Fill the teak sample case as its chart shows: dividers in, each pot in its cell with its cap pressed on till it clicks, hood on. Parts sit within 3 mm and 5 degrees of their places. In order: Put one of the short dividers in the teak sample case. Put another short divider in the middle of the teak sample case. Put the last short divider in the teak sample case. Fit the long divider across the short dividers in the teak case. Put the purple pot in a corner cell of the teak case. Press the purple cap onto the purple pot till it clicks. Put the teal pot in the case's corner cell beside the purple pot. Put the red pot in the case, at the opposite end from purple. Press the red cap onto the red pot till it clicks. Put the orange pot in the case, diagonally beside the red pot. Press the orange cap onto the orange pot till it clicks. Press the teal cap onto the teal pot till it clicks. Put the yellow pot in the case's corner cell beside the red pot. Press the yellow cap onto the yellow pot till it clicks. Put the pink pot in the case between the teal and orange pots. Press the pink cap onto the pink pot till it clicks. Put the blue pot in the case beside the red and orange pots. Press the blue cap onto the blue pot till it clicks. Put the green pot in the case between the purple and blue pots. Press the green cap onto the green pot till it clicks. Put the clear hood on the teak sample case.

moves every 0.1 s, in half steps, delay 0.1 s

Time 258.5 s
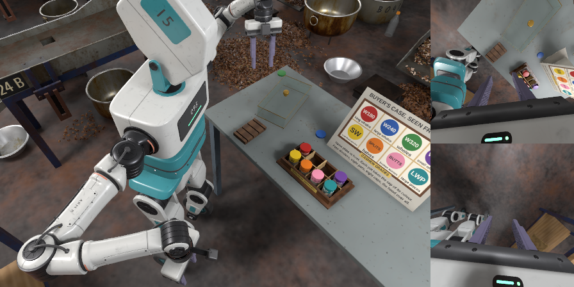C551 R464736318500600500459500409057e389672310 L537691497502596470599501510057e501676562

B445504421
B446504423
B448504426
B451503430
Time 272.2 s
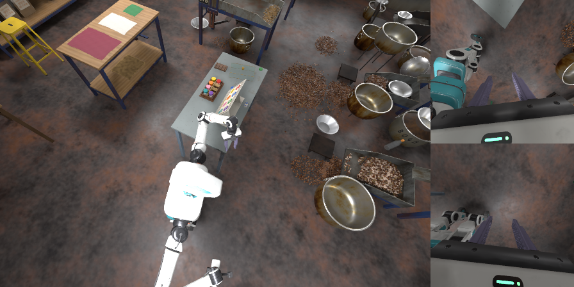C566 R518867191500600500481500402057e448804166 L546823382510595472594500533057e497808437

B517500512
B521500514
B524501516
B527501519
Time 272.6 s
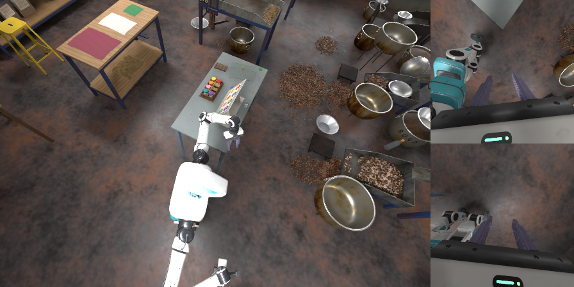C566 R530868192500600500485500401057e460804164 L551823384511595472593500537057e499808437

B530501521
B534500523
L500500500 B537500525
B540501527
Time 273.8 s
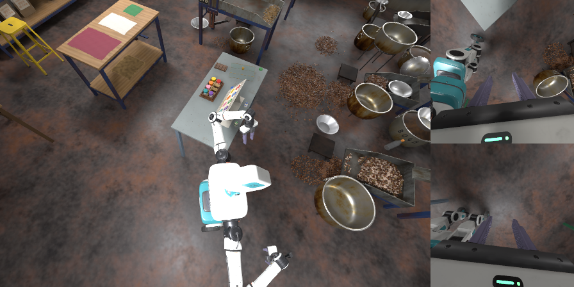C566 R612868210500600500512500401057e552804165 L582823401518595476580500560057e518808438

B563503543
B565503544
B567503546
B568503547
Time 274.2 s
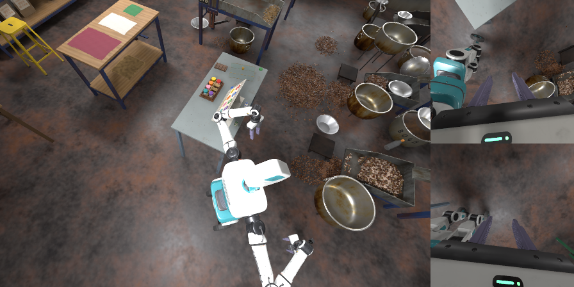C566 R650868227500600500524500403057e597804174 L595823412521595478572500570057e527808441

B570503548
B571503549
B572503549
B573503550
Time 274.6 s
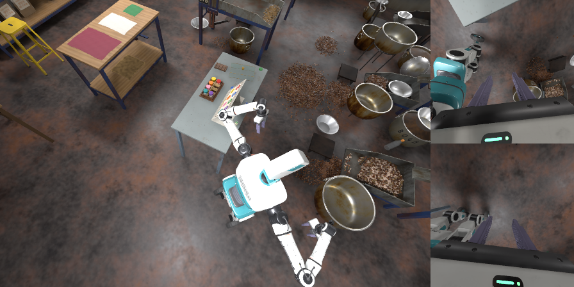C566 R685868248500600500537500407057e645804192 L607823425523595481562500578057e536808445

B574503551
B575504551
R499500502 B576504551
B576504552
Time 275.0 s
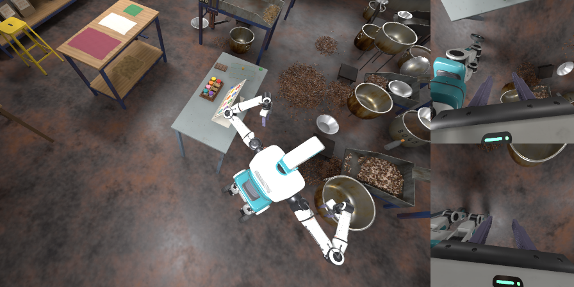C566 R723868279499600500551500414057e692804217 L618823442526595485549500587057e546808451

B576503552
B575503552
B575504552
B575504552
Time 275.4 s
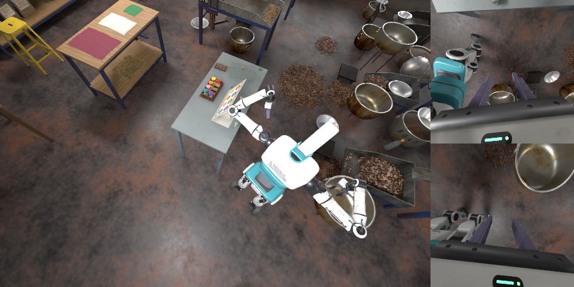C566 R760868322499600500565500424057e736804251 L629823464528595490533500594057e555808459

B575503551
B574503551
B573503550
B572504549
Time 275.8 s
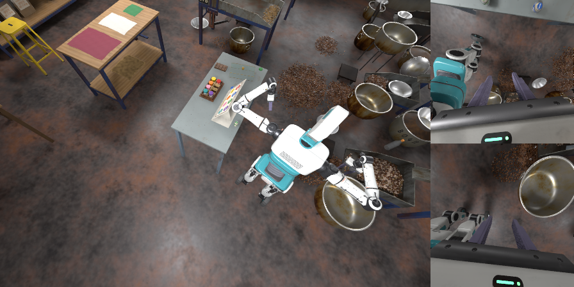C566 R786868365499600500576500435057e773804291 L634823484529595494518500598057e562808467

B572503548
B570503548
B568503547
L498500499 B567503546
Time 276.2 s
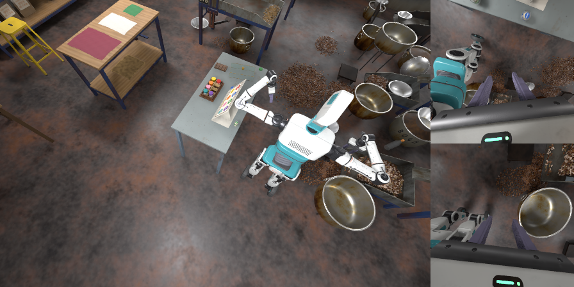C566 R805868409500600500585500447057e803804334 L636823504530595499503500600057e567808477

B565503545
B563502543
B561502541
B559502540
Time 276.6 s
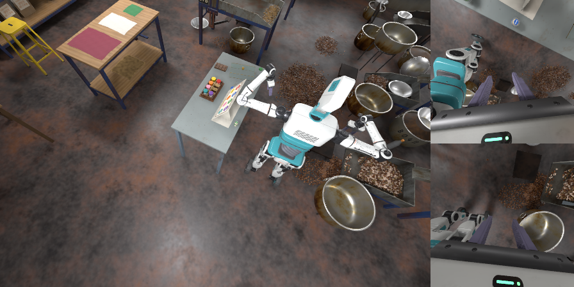C566 R815868451500600500591500459057e824804377 L636823522530595503489500599057e571808486

B556502539
B554502537
B551502535
B549502533
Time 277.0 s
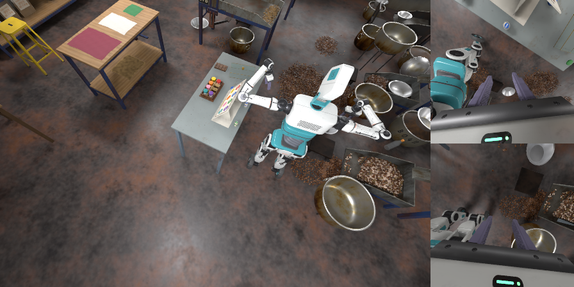C566 R820868489500600500596500471057e837804416 L633823538529595506478500597057e573808494

B546501532
B543501530
B540501528
B537501525
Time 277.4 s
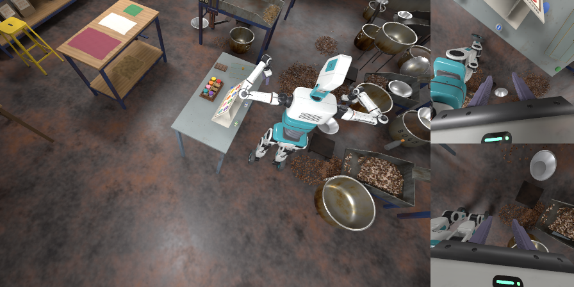C566 R820868520500600499598500480057e845804449 L630823551528595509468500595057e574808501

B534500523
R501500498 B530500521
B527501519
L500500500 B524501516
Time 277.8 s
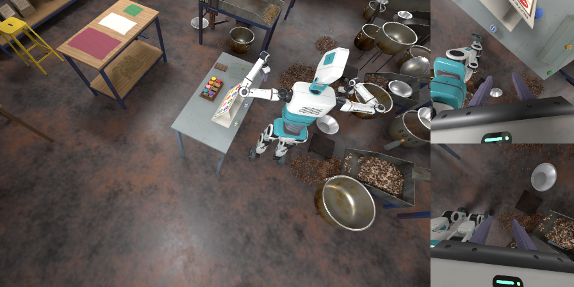C566 R819868543500600499599500487057e848804474 L626823560528595511461500592057e575808506

B521500514
L502500501 B517500512
B513500509
B510500506
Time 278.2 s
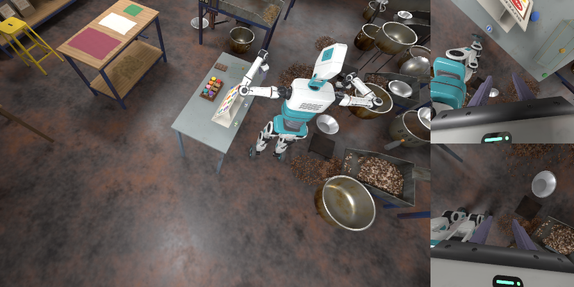C566 R817868557500600499600500492057e849804489 L624823565527595512457500590057e575808510

B507500504
hold
hold
hold
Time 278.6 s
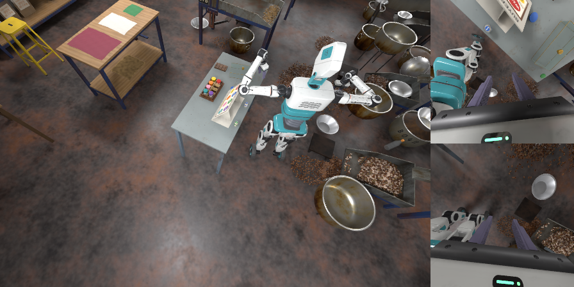C566 R816868561500600499600500493057e850804494 L623823567527595513456501590057e575808511

B500500501
B501500505
B502500511
B503500517
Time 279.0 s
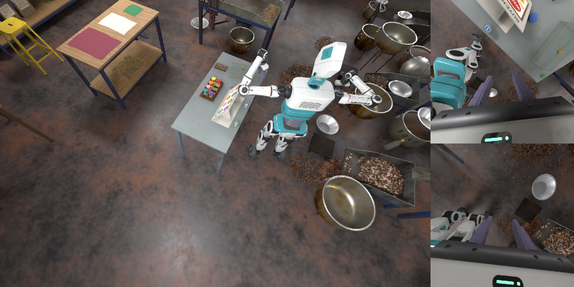C566 R816868561500600500600500494057e850804494 L623823567527595513456500590057e575808510

B504500524
R499500502 B504500530
B505500536
L499500497 B506500542
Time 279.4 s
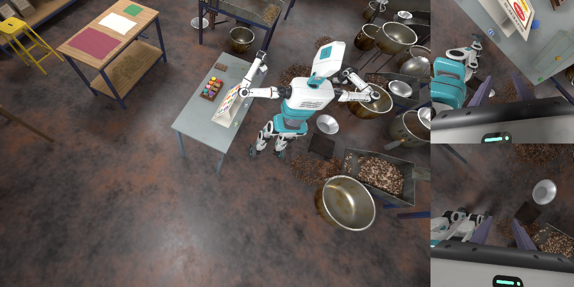C566 R811868570500600500600500500057e849804506 L618823562526595515450500586057e574808502

B507500548
B507501553
B508501557
R498500499 B509501561
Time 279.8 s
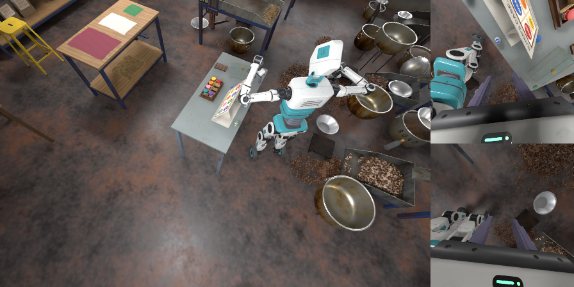C566 R800868587500600500599500515057e847804528 L610823550524595518438500578057e574808485

B510500566
R499500502 B510500570
B510501574
B510501577
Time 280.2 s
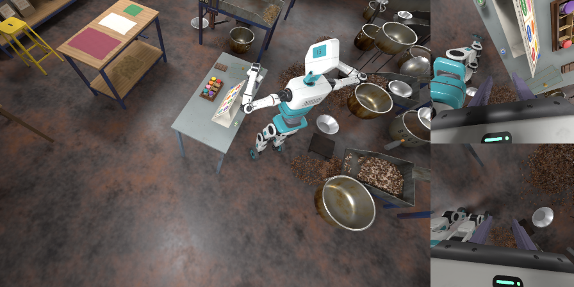C566 R779868606500600499594500534057e837804559 L600823533519595523424500564057e579808462

B511501579
B512501581
L500500500 B512501582
B512501584
